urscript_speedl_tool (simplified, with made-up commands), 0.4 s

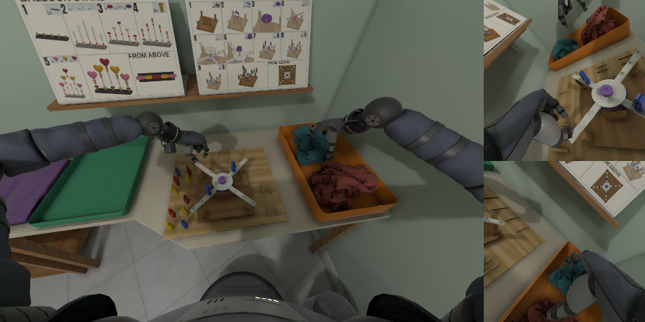R 286 410 436, -1 100 0, -32 0 95, 92, tips 15 -7 124, 24 101 125, 6 100 125, -10 40 66, -21 40 60. L -163 467 427, 2 100 1, -83 2 -55, 8, tips 15 -31 124, 15 -63 126, 6 -44 74, -10 -40 66, -21 -39 59. Base. Head 0 49. Camera 631, 0 75 66, 100 0 0

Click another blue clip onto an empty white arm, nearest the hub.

right: speedl(in_tool([0.000, 0.000, 0.000, 0.00, 0.00, 0.00]), a=5)
right: rq_move(9)
right: set_thumb([0.000, 0.000, 0.000])
right: set_index([0.000, 0.000, 0.000])
right: set_middle([0.000, 0.000, 0.000])
right: set_ring([0.000, 0.000, 0.000])
right: set_little([0.000, 0.000, 0.000])
left: speedl(in_tool([-0.165, 0.180, 0.067, -0.04, 0.02, 0.69]), a=5)
left: rq_move(233)
left: set_thumb([0.000, 0.000, 0.000])
left: set_index([0.000, 0.000, 0.000])
left: set_middle([0.000, 0.000, 0.000])
left: set_ring([0.000, 0.000, 0.000])
left: set_little([0.000, 0.000, 0.000])
set_base([0.000, 0.000, 0.000])
set_head([0.00, 0.00])
